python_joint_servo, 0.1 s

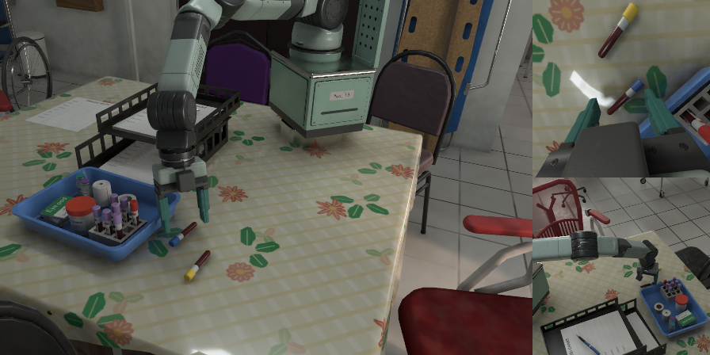R joints -17 80 42 61 -44 48 -38, 501 375 792, -2 18 -98, 100 7 0, 70. Camera 663 1093 1316, -37 -78 -50, -92 40 5
arm.servo_j([-0.291, 1.390, 0.740, 1.061, -0.774, 0.843, -0.656])
arm.gripper.move(0.070)

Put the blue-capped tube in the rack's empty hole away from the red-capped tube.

arm.servo_j([-0.295, 1.395, 0.736, 1.055, -0.776, 0.843, -0.658])
